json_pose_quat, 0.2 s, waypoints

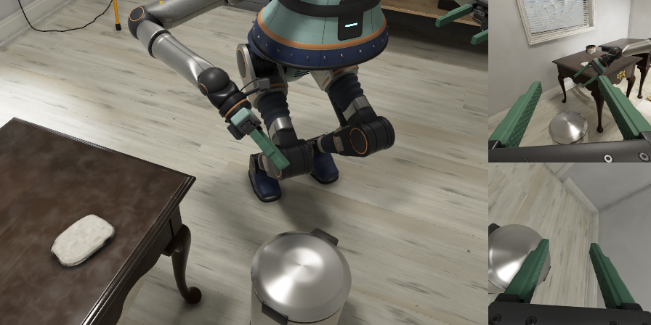R 425 -320 662, 81 36 -47, 59 -45 67, 57. L 390 87 873, 16 -98 -7, -99 -16 -3, 80. Camera 996 -633 1327, -65 26 -72, 37 93 0
{"right": {"position": [0.425, -0.320, 0.662], "rotation": [0.109, 0.688, 0.511, 0.505], "gripper": 0.057}, "left": {"position": [0.390, 0.087, 0.873], "rotation": [0.433, 0.550, -0.483, 0.526], "gripper": 0.080}}

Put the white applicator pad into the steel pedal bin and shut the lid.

{"right": {"position": [0.416, -0.305, 0.621], "rotation": [0.134, 0.648, 0.571, 0.486]}}
